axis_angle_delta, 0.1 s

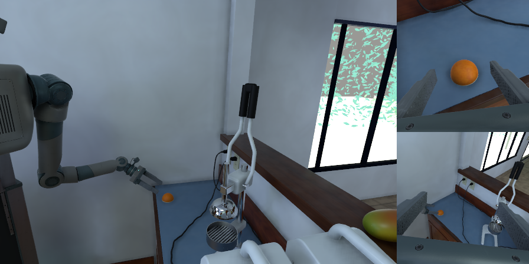R 430 -35 827, 7 93 -36, 100 -8 -2, 128. L 250 652 84, 74 41 -54, 48 -88 0, 97. Camera 1026 -216 751, -49 83 -27, 86 51 3

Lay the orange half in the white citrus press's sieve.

right position: 0.0 0.0 0.0
left position: 2.2 1.3 -2.9; gripper: 9.2
